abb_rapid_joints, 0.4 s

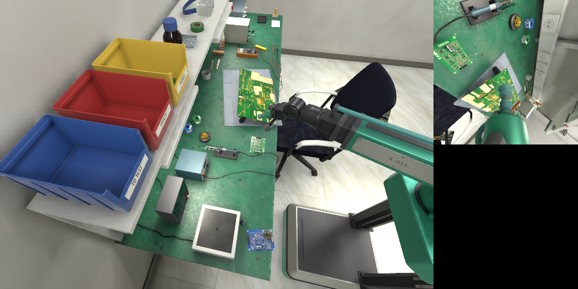R joints 29 83 21 38 0 -40 -113, 633 -322 233, 60 -33 -73, 78 2 63, 40. Torso joints 691. Camera 693 328 927, 13 -55 -83, -98 -20 -1
MoveAbsJ [28.9,82.7,20.9,37.7,-0.1,-39.5,-112.9], vmax, fine, tool0;
g_MoveTo 40.0;
Set_torso [691.4];

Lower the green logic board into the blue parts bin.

MoveAbsJ [29.6,80.5,37.0,53.6,0.2,-55.8,-116.1], vmax, fine, tool0;
